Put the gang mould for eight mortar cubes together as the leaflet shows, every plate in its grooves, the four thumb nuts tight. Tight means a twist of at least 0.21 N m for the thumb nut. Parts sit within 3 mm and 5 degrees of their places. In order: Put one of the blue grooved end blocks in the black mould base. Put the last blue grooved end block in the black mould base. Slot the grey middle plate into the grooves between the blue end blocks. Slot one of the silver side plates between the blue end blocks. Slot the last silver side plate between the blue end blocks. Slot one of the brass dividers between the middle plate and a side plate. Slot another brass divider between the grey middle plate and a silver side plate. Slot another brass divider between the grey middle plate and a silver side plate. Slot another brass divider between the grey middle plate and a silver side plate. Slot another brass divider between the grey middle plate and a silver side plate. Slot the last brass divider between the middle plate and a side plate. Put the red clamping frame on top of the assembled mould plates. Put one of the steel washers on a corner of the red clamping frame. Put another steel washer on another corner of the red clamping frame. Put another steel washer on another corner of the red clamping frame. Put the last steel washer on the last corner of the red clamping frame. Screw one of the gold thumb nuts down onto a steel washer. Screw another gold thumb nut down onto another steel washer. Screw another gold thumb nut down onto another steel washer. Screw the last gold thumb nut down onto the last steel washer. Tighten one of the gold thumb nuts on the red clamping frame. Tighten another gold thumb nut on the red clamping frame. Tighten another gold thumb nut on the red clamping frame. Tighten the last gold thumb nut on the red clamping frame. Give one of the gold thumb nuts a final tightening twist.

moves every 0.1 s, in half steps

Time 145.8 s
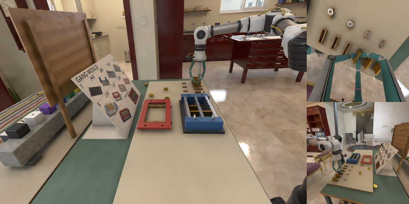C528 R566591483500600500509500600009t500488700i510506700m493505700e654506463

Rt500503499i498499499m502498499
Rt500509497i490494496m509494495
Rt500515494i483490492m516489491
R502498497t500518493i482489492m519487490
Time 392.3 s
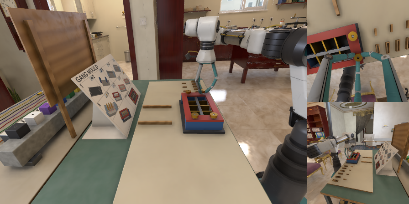C528 R558579426500600500581500559021t500484698i515509699m486508699e595523504

R503496499499636502500
R503496499500636500500
R503496499500636500500
R503496499500636500500t500512496i485490494m515492494
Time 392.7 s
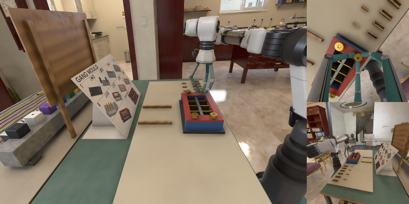C528 R558579426500600500600500494021t500484698i515509699m486508699e595522505

R503496499500636500500
R503496499500636500500
R503496499500636500500t500515496i482489493m518490493
R504496497500636500500t500517494i479487491m520488491e509494505
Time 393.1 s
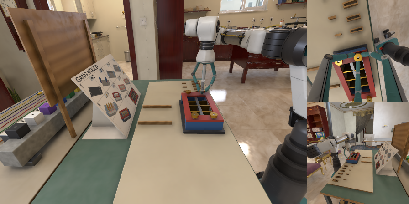C528 R558579427500600500558500419021t500483699i515509699m486509699e595523505

R504496497500636500500t500514495i481489492m518489492
R504496497500636500500t500516494i479487491m520488491
R504496497500628500500t500512496i484490494m515491494
R504496497500592500500m515492494
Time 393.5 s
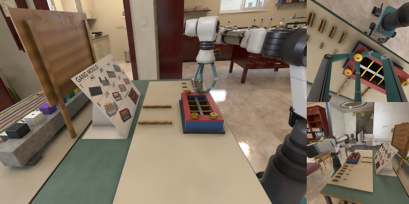C528 R558579427500600500494500400021t500483698i515509699m486508699e595522505

Rt500515496i482489493m518490493
Rt500513496i484490494m515492494
Rt500515495i482489493m518490493
Rt500517494i479487491m520488491
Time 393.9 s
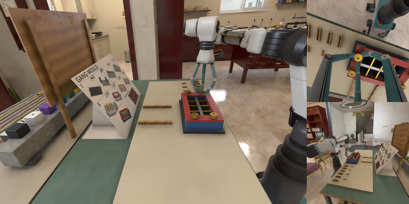C528 R558579427500600500472500404021t500483699i515508699m486508699e595522505

Rt500519493i476486490m523487490
Rt500509497i488493496m512493496
R504494497t500499500i500500501m500501500
R504494497500478500500i501500500m499501500
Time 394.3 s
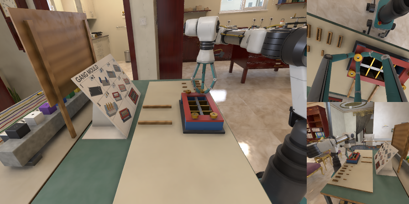C528 R558579427500600500473500404024t500482699i516509699m484509699e595522505

R504494497500436500500t500499500i502501500m499501500
R502496497500396500500t500498500i502501499m499501500
R502496497500374500500t500497500i502501500m499501500
R502498497502368501500t500495500i503502500m496503499
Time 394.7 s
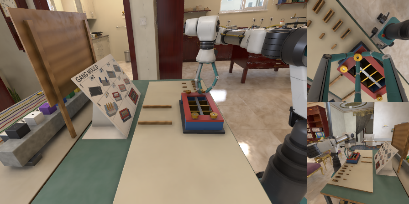C528 R558579427500600500529500404029t500479699i518510699m482510699e595522505

R501498498502366501500i503502500m496502500e510498506
R501498498502366501500
R501496498500364500500t500499501i501501501
R503498499500366500500
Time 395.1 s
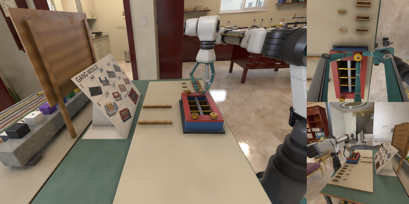C528 R558579427500600500583500445036t500476699i521512699m479512699e595522505

R503498499500366500500
R504498497500366500500
R502496497500364500500
R502496497500364500500
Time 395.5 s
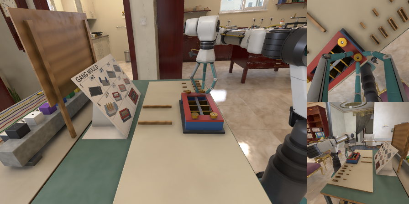C528 R558579427500600500596500529037t500475700i521513700m479512699e595523505

R501498498502364501500e510496506
R503498499502366501500
R503498499500366500500
R504498497500366500500
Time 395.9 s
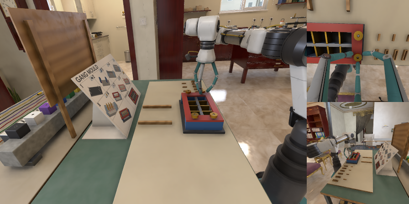C528 R558579427500600500547500588037t500475700i521513700m479512699e595522505

R502498497500364500500
R502498497500364500500
R502496497500364500500
R501496498500366500500
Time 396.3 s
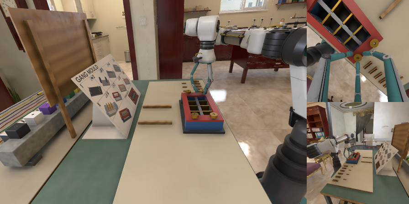C528 R558579427500600500470500596037t500475700i521513700m479512699e595523505

R503498499502366501500
R503498499502366501500e510496503
R504498497502364501500
R502498497501364498500
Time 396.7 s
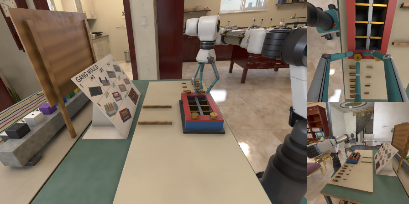C528 R558579427499600500412499547037t500475700i521513700m479512699e595523505

R502498497501364498500
R501498498501366498500
R501498498500366500500
R503496499500388500500
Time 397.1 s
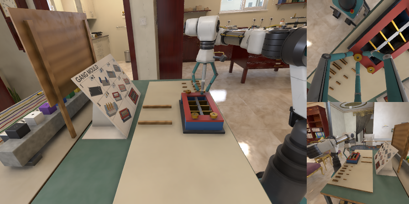C528 R558579427500600500404500471037t500475700i521513700m479512699e595523505

R504498497500430500500
hold
hold
hold
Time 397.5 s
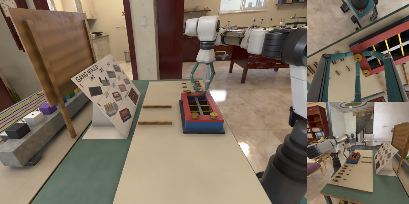C528 R558579427500600500413500451037t500475700i521513700m479512699e595524505

hold
R501498498t500503500i497498500m502499501
R501500498500506500500t500509500i492495500m507496501
R501500498500544500500t500503500i498499500m502499500
R501498498500586500500t500507498i491495497m509495497
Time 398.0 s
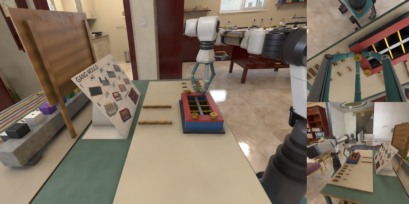C528 R558579427500600500407500463027t500480700i517510700m483510700e595524505

R501498498500618500500t500513495i484491493m515491493e510494503
R502498497500630500500t500516495i479489492m519489493
R502498497499634502500t500514496i481491493m515490494
R501496498499634502500t500513496i481493494
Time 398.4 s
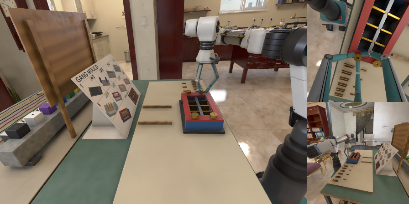C528 R558579427500600500407500536021t500483699i515507699m485509698e595523505

R501496498500634500500m516490494
R501496498500634500500
R501498498500636500500
R503498499502636501500
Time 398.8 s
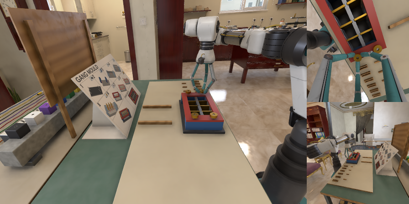C528 R558579427500600500459500591021t500483699i515508699m485508699e595523505

R503498499500636500500e511494504
R504498497500636500500
R503496499499636502500
R504498497500634500500
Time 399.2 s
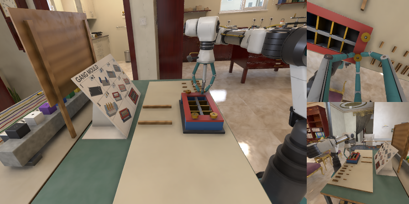C528 R558579427500600500536500593022t500483699i515508699m485508699e595523505

R502498497500634500500
R502498497500634500500
R502496497500636500500
R504496497500636500500
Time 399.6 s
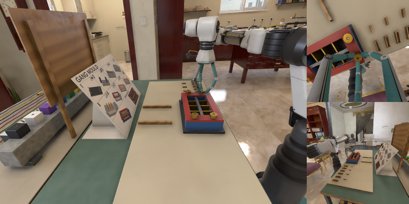C528 R558579427500600500591500541022t500483699i515508699m485509699e595523505

R502498497500636500500i481493493m516489493
R502498497502634501500e507494504
R502498497502634501500
R502496497500634500500
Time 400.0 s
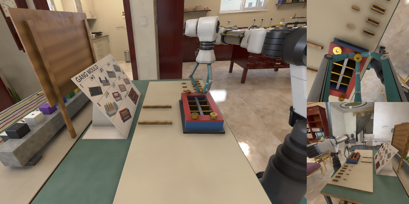C528 R558579427500600501594500465022t500483699i515508699m485509698e595522505

R502498497499636502500t500513496i479492492m518488493
R501498498499636502500t500515495i477491491m520487492
R502498497499636502500t500517494i474489489m523486490
R502496497500636500500t500518494i473489489m524485490
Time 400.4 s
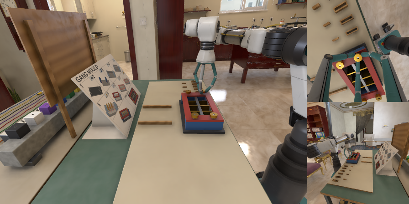C528 R558579427500600500541500409021t500484698i515508699m485509698e595523505

R502496497500636500500
R499496497500628500500
R499496497500592500500
hold
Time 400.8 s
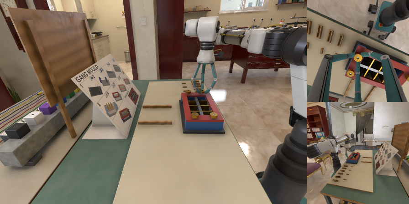C528 R558579427500600500476500403021t500484698i515508699m485508698e595523505

hold
hold
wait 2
Rt500509497i486495495m512492495
R501494498499492502500t500501500i500500501m500500501
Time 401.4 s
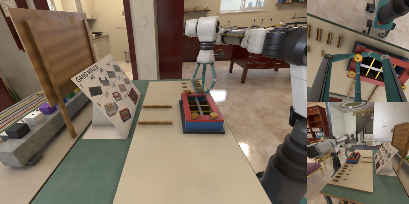C528 R558579427500600500472500404021t500483698i515508699m485509698e595523505

R501494498500454500500t500499500i501500500m499500500e512494507
R501494498500408500500t500499500i501501500m499501500
R501496498502374501500t500498499i501501499m499501499
R502498497502362501500t500498500i502501500m498502500
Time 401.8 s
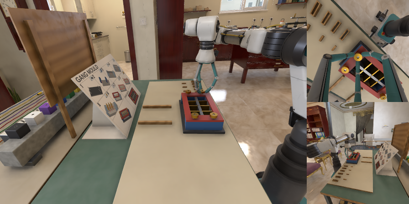C528 R558579427500600500523500403027t500480698i517510699m483510699e595522505

R504498497502358501500t500496500i505502499m496503500
R502498497500358500500t500496501i504502500
R501498498500356500500
R503498499500356500500t500498501m499500501e513498505
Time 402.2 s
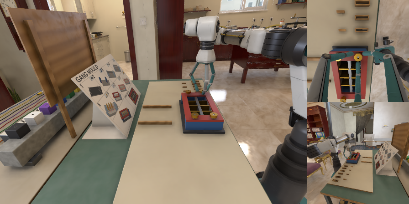C528 R558579427500600500582500442036t500476699i521512699m479512699e595523505

R503498499502356501500
R504498497502358501500
R502498497500358500500
R502498497501358498500
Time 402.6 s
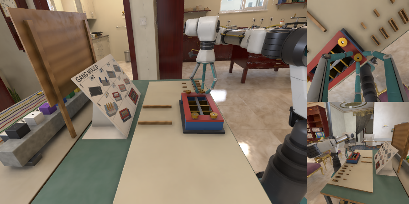C528 R558579427500600500595500532037t500475700i522512699m479512700e595523505

R503498499501356498500
R501496498500356500500
R503496499500356500500e511498504
R504496497500358500500
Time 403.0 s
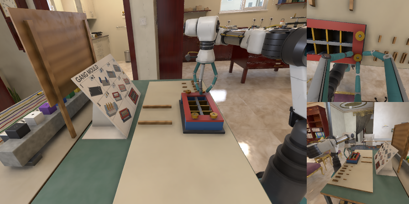C528 R558579427500600500549500587037t500475700i522512699m479512700e595523505

R502498497500358500500
R502498497500358500500
R501498498500356500500
R503498499500356500500
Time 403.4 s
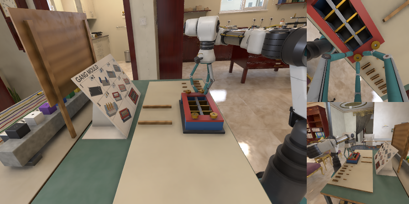C528 R558579427500600500469500595037t500475700i522512699m479512700e595523505

R503498499500356500500e513498505
R502498497500358500500
R502498497500358500500
R502498497500356500500
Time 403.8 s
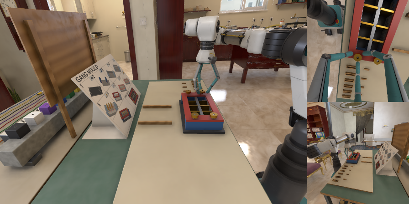C528 R558579427500600500405500532037t500475700i522512699m479512700e595523505

R503498499500356500500
R503496499502364501500
R504496497502404501500
R502498497500448500500
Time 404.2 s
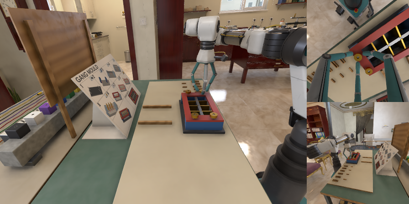C528 R558579427499600500407500463037t500475700i522512699m479512700e595524505

hold
hold
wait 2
Rt500506500i495498500m506497500
R503500499t500512500i491495500m510494500
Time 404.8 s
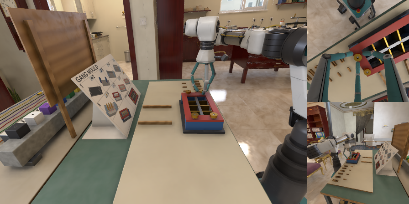C528 R558579427500600500409500459034t500477700i521512699m480511700e595524505

Rt500504499i495497499m505497498
R504498497502508501500t500516494i480488492m520488491
R502498497502546501500t500530486i463478480m537478479
R504498497500590500500t500540480i452472470m548472470e510494503
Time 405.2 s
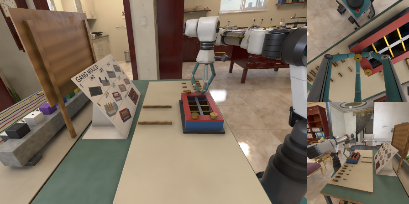C528 R558579427500600500406500466021t500483698i515509698m487509698e595524505

R504496497500624500500t500539481i453472471
R502496497500638500500t500538482m545469471
R502496497500642500500t500537483
R502496497499642502500m543468472
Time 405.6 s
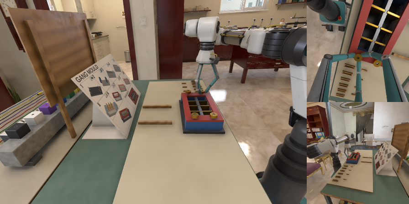C528 R558580427500600500404500529020t500485697i515509698m489510698e595523505

R502496497499644502500
R501496498499644502500
R501496498500644500500m543467471
R501496498500644500500e508494502
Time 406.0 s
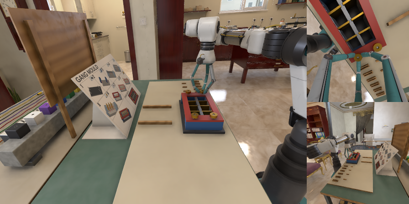C528 R558580427500600500467500594020t500484698i514509698m488510698e595524505

R501496498500644500500
R501496498499644502500
R501496498499644502500
R501496498500638500500
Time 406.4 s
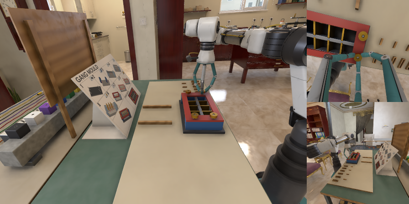C528 R558580427500600500548500588019t500484698i514509698m488509698e595523505

R501496498500614500500
R501496498500586500500m543467472
R501496498500566500500
R501496498500558500500m542466471
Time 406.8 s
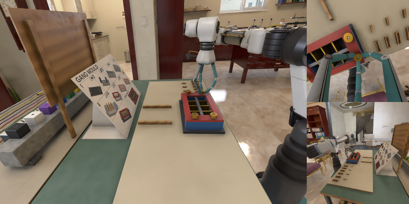C528 R558580427500600500586500552019t500484698i514509698m488510698e595523505

R501496498500556500500
R501496498501552503500
R503496499501542503500i452474471m541464472
R502496501502530501500
